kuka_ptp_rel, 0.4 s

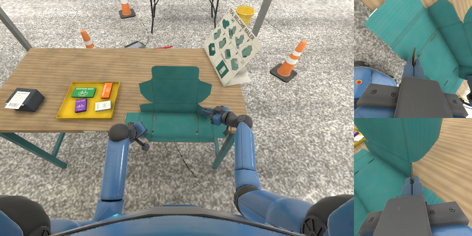R joints 10 9 81 57 -60 -70, 621 -148 862, 62 63 -48, 70 -71 -3, 6. L joints -2 -7 115 10 -78 37, 494 164 866, 48 -18 -86, 46 -78 42, 6. Torso joints 697. Base. Head 0 57. Camera 99 0 1609, 54 0 -84, 0 -100 0

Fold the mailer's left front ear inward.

R: GRIP(0.2)
L: PTP_REL {A1 -15.57, A2 5.31, A3 -2.91, A4 -19.37, A5 -7.31, A6 -29.93}
L: GRIP(0.0)
